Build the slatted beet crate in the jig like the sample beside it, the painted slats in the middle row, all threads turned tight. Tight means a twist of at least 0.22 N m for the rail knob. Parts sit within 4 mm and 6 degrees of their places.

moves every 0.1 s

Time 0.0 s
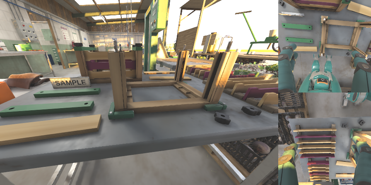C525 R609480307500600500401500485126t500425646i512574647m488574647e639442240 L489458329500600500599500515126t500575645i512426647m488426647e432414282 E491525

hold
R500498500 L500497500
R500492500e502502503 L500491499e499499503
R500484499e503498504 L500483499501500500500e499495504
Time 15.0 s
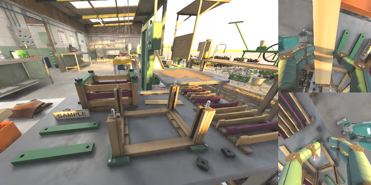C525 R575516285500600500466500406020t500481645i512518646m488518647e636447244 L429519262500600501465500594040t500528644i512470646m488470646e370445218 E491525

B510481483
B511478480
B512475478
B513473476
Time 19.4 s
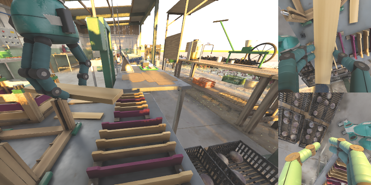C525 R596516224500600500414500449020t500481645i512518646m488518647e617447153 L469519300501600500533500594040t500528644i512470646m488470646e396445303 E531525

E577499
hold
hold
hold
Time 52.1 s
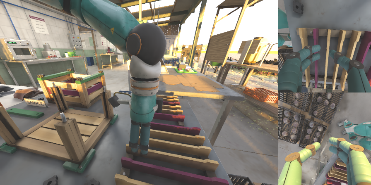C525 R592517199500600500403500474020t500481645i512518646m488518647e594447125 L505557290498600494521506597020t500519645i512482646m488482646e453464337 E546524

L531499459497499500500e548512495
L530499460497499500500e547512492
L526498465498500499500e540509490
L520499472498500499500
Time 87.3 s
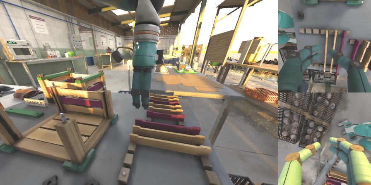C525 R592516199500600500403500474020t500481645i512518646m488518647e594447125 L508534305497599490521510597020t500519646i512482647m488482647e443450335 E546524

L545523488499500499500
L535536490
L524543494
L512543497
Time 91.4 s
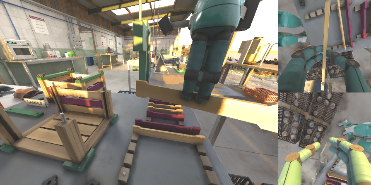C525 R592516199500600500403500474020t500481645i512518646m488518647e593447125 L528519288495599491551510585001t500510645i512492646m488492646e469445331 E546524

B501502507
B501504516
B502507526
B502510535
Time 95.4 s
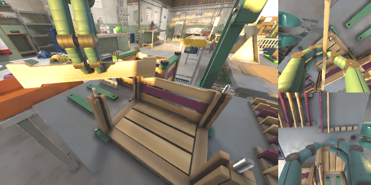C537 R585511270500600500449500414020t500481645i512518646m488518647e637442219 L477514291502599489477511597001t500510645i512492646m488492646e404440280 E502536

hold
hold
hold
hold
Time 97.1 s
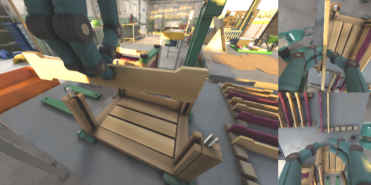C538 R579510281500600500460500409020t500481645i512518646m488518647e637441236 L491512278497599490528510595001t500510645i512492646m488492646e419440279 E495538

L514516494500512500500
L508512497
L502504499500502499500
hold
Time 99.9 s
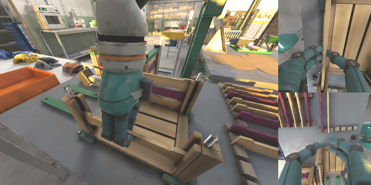C538 R579511281500600500460500409020t500481645i512518646m488518647e637441236 L495550275496600491539510592001t500510645i512492646m488492646e428463285 E495538

L500527500t500492497i500506498m500507498
L500519500t500501500i500499500m500499500
L500509500t500502500i500498500m500498500
Lt500503499i500497499m500497499
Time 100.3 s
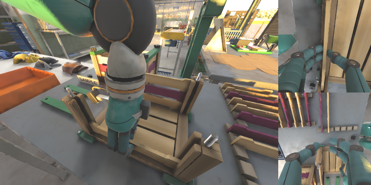C538 R579511281500600500460500409020t500481645i512518646m488518647e637441236 L495559275496599491539510592006t500513645i512490646m488490647e430469285 E495538

Lt500503499i500496499m500496499
Lt500505500i500494500m500494500
hold
R503502499 L499495500
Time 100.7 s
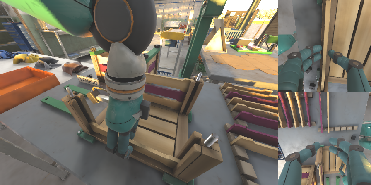C538 R579511281500600500460500409020t500481645i512518646m488518647e637441236 L495559275496600491539510592016t500517645i512485646m488484647e430469285 E495538

R511510497499500501500 L500481500e499484501
R521518495497500501500 L500465500
R531525493496500501500 L500452500
R534529492496499502500 L496447499t500506500i500493500m500493500
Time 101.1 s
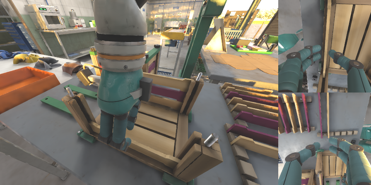C538 R587518278498600496460496409020t500481645i512518646m488518647e638440229 L495545275496600491539510592018t500518645i512483646m488483647e428459284 E495538

R530526493497499502500 L488447498t500511500i500489500m500489500
R525523494498500501500 L478451497500499500500
R522526495498500500500 L465460496501499500500
R518532496498500500500 L458472496501499500500e456477477
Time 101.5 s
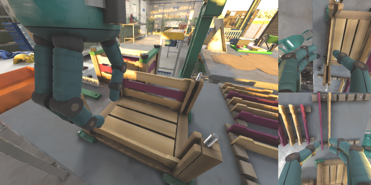C538 R599529275496600492460491409020t500481645i512518646m488518647e638439225 L485524274496600492538508592038t500528645i512473646m488473647e415446279 E495538

R511540497498500501500 L460484496501498500500e460485477
R505544499 L463491496501498500500e464491477
R501540500 L457493496501499500500e458494470
R500529500 L449492495501498499500e452494459
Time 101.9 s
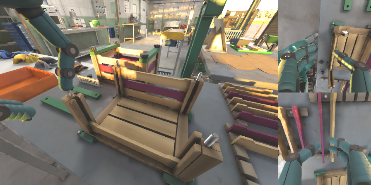C538 R602547274495599490461488409020t500481645i512518646m488518647e639446231 L467518273497600494536506593039t500529645i512473646m488472647e397440267 E495538

R499514499 L445492494502498499500e453494451
R499504499 L444492493502498500500
L445491494502498500500
L445492494501498500500
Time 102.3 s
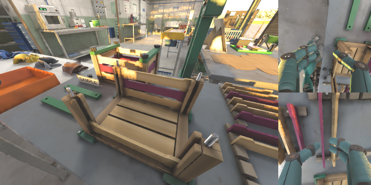C538 R602551274495599490461489409020t500481645i512518646m488518647e639448232 L443515270499600497533503594039t500529645i512473646m488472647e376438244 E495538

L444491495501498500500
L447491494501498500500
L454493495502498500500
L465495497
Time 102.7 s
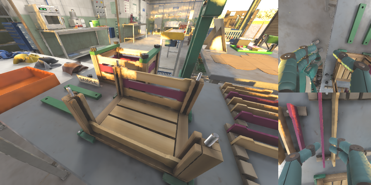C538 R602551274495599490461489409020t500481645i512518646m488518647e639448232 L420511268500600499530500595039t500529645i512473646m488472647e367438217 E495538

L482497499
hold
hold
L500500500500499500500
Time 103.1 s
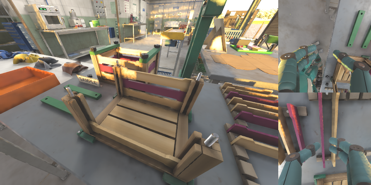C538 R602551274495599490461489409020t500481645i512518646m488518647e639447232 L415510268500600500530500595039t500529645i512473646m488472647e367438212 E495538

hold
L500500500
R501502500
R504509500
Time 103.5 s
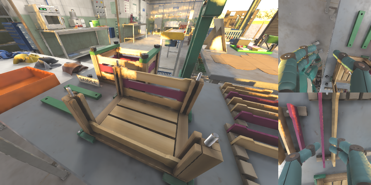C538 R603551274495599490461489409020t500481645i512518646m488518647e639448232 L415510268500600500529500596039t500529645i512473646m488472647e367438212 E495538

R505516499500501500500
R504519499
R502518499t500505500i500496500m500495500
R501517500
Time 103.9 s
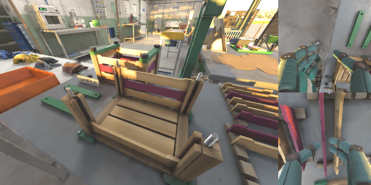C538 R604558274495599490460489409018t500482645i512518646m488517647e639451235 L415510268500600500529500596039t500529645i512473646m488472647e367438212 E495538

R500514500t500505500i500496500m500495500
Rt500505500i500496500m500495500
Rt500505500i500496500m500495500
R500500500t500505500i500496500m500495500
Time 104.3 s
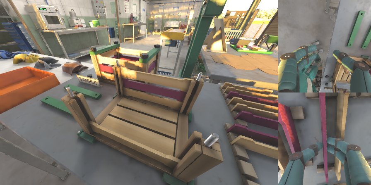C538 R604562274495599490460489409007t500488646i512513646m488511647e639454236 L415510268500600500529500596039t500529645i512473646m488472647e367438212 E495538

Rt500500499i500496501m500499500
Rt500503499i500499500m500497499
Rt500515493i500490496m500488495
R500497500t500526486i500482491m500479490
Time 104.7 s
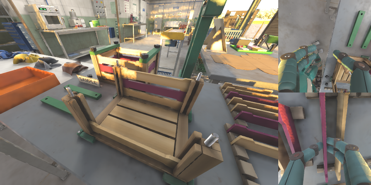C538 R604562274495599490460489409004t500489645i512511647m488510647e639454236 L415510268500600500529500596039t500529645i512473646m488472647e367438212 E495538

R500486500t500531480i500477487m500474486
R500474500t500529481i500477487
R500464500i500476487m500474486
R500458500
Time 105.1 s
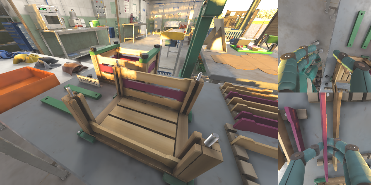C538 R604552274496599490460489409001t500491644i512510646m488510647e639447232 L415510268500600500529500596039t500529645i512473646m488472647e367438212 E495538

R499452500
R496448501
R489448502
R480452504
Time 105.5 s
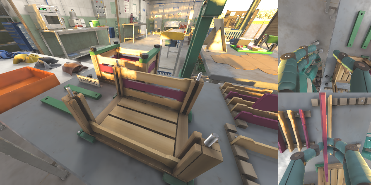C538 R602530274495599491460490409001t500491644i512510646m488510647e638438223 L415510268500600500529500596039t500529645i512473646m488472647e367438213 E495538

R469460506
R461469507
R455479508
R454488509e495518541
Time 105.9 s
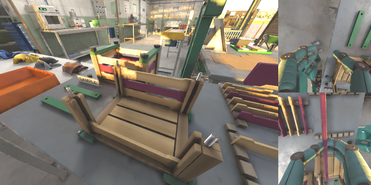C538 R586516278496599490460489409001t500491644i512510646m488510647e638440231 L415510268500600500529500596039t500529645i512473646m488472647e367438213 E495538

R460495507500499500500e492514539
R464499506
R458501505
R450500505
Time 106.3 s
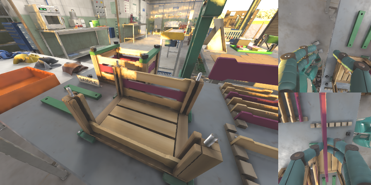C538 R568515281496599490460490409001t500491644i512510646m488510647e633447249 L415510268500600500529500596039t500529645i512473646m488472647e367438213 E495538

R446500504
R446500502
R447500500e462511546
R447500497499500501500e457508542
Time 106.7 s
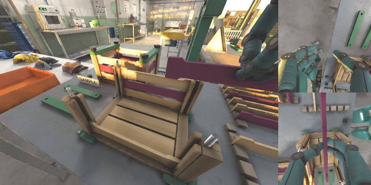C538 R544515282496599491460490409001t500491644i512510646m488510647e619454271 L415510268500600500529500596039t500529645i512473646m488472647e367438213 E495538

R447500495
R447499494
R447500491t500528483
R447500490
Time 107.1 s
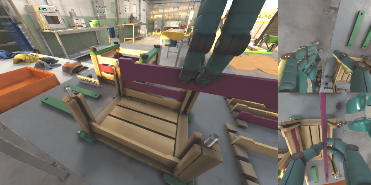C538 R521515280496599490461489409001t500491645i512510646m488510647e597458287 L415510268500600500529500596039t500529645i512473646m488472647e367438213 E495538

R447500490
R450501490
R457505491500499500500
R467507494
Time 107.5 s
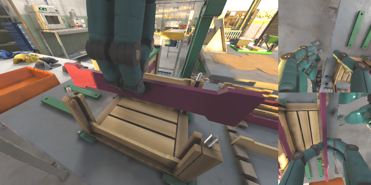C538 R499516276496599490461489409001t500491645i512510646m488510647e574459294 L415510268500600500529500596039t500529645i512473646m488472647e367438213 E495538

R483505497
hold
hold
hold
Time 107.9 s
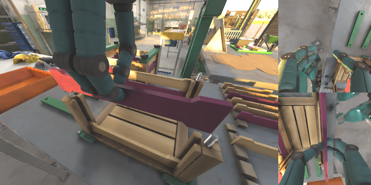C538 R495517276496599490461489408001t500491645i512510646m488510647e570460295 L415510268500600500529500596039t500529645i512473646m488472647e367438212 E495538

hold
R503503502500501501500
R506507504499502501500
R505511504499502499500
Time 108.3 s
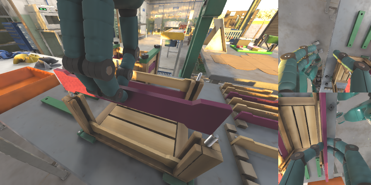C538 R496519276495599489460488409001t500491645i512510646m488510647e572461295 L415510268500600500529500596039t500529645i512473646m488472647e367438213 E495538

R502513502499501497500
R500512500499500497500
R499510500
R498508502500499500500
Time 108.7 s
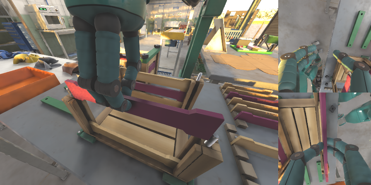C538 R496524277498599488459488410001t500491645i512510646m488510647e571464295 L415510268500600500529500596039t500529645i512473646m488472647e367438212 E495538

R496507503
R497507502500499501500
R499507500t500527484i500476486m500473485 L500500500
R499504499500502501500
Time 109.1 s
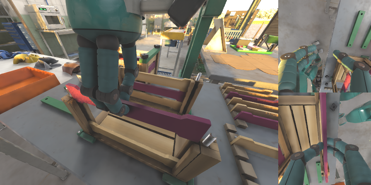C538 R495527278497599488460488409001t500491645i512510646m488510647e570466295 L415510268500600500529500596039t500529645i512473646m488472647e367438213 E495538

R499502497501503501500
R502506498502501503500
R504514499502499504500
R503524499501499503500
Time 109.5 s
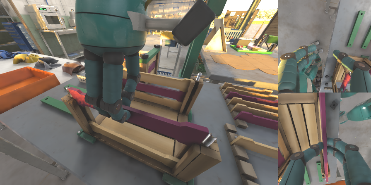C538 R496529277494599490459488410001t500491645i512510646m488509647e573468294 L415510268500600500529500596039t500529645i512473646m488472647e367438213 E495538

R501530500
R501532500e499516498
R501530500t500521489i500481491m500480490
R500523500t500508497i500493497m500493497
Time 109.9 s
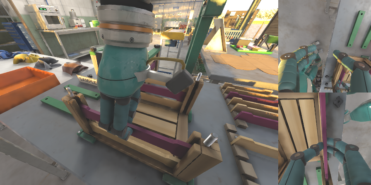C538 R496543277492599490460488409001t500491645i512510646m488510647e573476293 L415510268500600500529500596039t500529645i512473646m488472647e367438212 E495538

R500515500t500499500i500501500m500501500
R500508500t500498500i500502500m500502500
Rt500497500i500503500m500503500
Rt500497500i500504500m500504500
